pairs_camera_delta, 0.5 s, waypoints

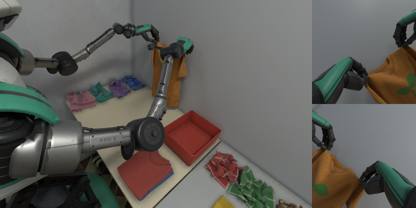R 133 -264 769, 27 17 95, 37 -93 6, 0, tips 16 44 122, 21 59 126, 4 57 125, -12 52 122, -28 54 109. L -1 -371 879, 61 44 66, -72 65 23, 0, tips 16 -45 122, 21 -58 125, 4 -55 124, -12 -52 121, -28 -54 110. Base. Camera 707, 8 -77 -63

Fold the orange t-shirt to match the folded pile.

R: position x=-34 y=+53 z=+9 rotation rx=-0.8 ry=-0.3 rz=+0.3 grip=+1 thumb thumb_x=+1 thumb_y=+13 thumb_z=-5 index index_x=-1 index_y=-12 index_z=-4 middle middle_x=+0 middle_y=-5 middle_z=-3 ring ring_x=+0 ring_y=+0 ring_z=+0 little little_x=+0 little_y=+0 little_z=+0 | L: position x=-35 y=+53 z=+8 rotation rx=-0.5 ry=-0.6 rz=+0.6 thumb thumb_x=+1 thumb_y=-11 thumb_z=-5 index index_x=-1 index_y=+12 index_z=-4 middle middle_x=+0 middle_y=+3 middle_z=-1 ring ring_x=+0 ring_y=+0 ring_z=+0 little little_x=+0 little_y=-1 little_z=+0 | base forward=+0 left=+0 turn_left=+0.0
